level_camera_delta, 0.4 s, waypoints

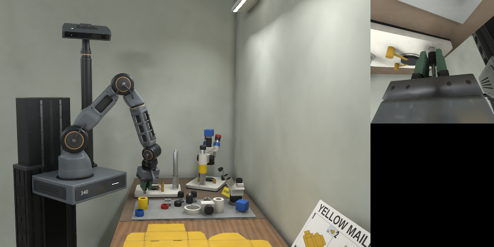R -190 446 1594, -19 94 29, -83 0 -55, 19. Base. Camera 1306, 0 9 100, 100 -1 0

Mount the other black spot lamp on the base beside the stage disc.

R500503502500500500481 B500500500
